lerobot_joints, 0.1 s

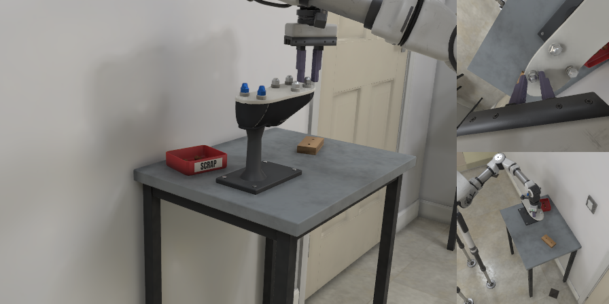R joints -4 107 87 106 73 88 -46, 544 -372 215, 0 -1 -100, 83 56 0, 25. Torso joints 614. Base. Camera 369 862 392, 27 -92 -28, -96 -29 3
{"j1.pos": -4.2, "j2.pos": 106.7, "j3.pos": 87.1, "j4.pos": 106.0, "j5.pos": 73.3, "j6.pos": 87.7, "j7.pos": -46.3, "grip.pos": 23, "t1.pos": 614.2, "forward.pos": 0.0, "left.pos": 0.0, "turn_left.pos": 0.0}

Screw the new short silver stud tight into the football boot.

{"j1.pos": -4.1, "j2.pos": 109.5, "j3.pos": 89.4, "j4.pos": 105.9, "j5.pos": 70.9, "j6.pos": 85.2, "j7.pos": -73.4, "grip.pos": 23, "t1.pos": 614.2, "forward.pos": 0.1, "left.pos": 0.0, "turn_left.pos": 0.0}
